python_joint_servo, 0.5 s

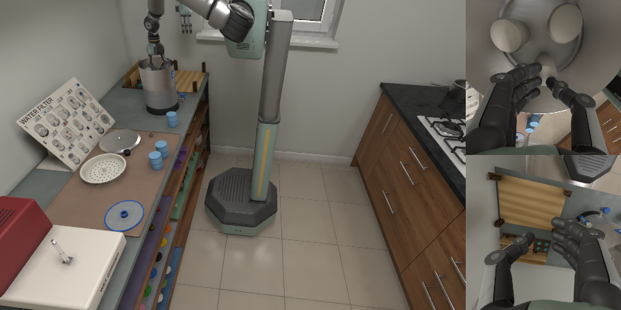R joints 141 66 -136 117 -84 17 27, 437 -403 1221, 0 -1 -100, -28 96 -1, 25, tips 0 -23 145, 23 21 147, 0 21 146, -23 20 146. L joints 116 -9 -133 87 -44 28 -154, 522 -53 1106, 1 1 -100, -94 -33 -1, 5, tips 0 13 145, 23 -11 147, 0 -10 146, -23 -11 146. Torso joints 925. Base. Camera -24 1314 1723, 6 -75 -66, -99 -11 3
right.servo_j([2.463, 1.157, -2.377, 2.034, -1.464, 0.291, 0.472])
right.gripper.move(0.025)
right.move_thumb(0.000, -0.023, 0.145)
right.move_index(0.023, 0.021, 0.147)
right.move_middle(0.000, 0.021, 0.146)
right.move_ring(-0.023, 0.020, 0.146)
left.servo_j([2.031, -0.157, -2.320, 1.517, -0.776, 0.485, -2.680])
left.gripper.move(0.005)
left.move_thumb(0.000, 0.013, 0.145)
left.move_index(0.023, -0.011, 0.147)
left.move_middle(0.000, -0.010, 0.146)
left.move_ring(-0.023, -0.011, 0.146)
torso.move(0.925)
base.move(0.000, 0.000, 0.000)

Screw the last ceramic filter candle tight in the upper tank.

right.servo_j([2.467, 1.159, -2.376, 2.038, -1.467, 0.291, 0.474])
right.move_thumb(0.000, -0.022, 0.145)
right.move_ring(-0.023, 0.021, 0.146)
left.servo_j([2.057, -0.152, -2.307, 1.526, -0.786, 0.509, -2.680])
left.gripper.move(0.020)
left.move_thumb(0.000, 0.017, 0.145)
left.move_index(0.023, -0.015, 0.147)
left.move_middle(0.000, -0.024, 0.150)
left.move_ring(-0.023, -0.015, 0.146)
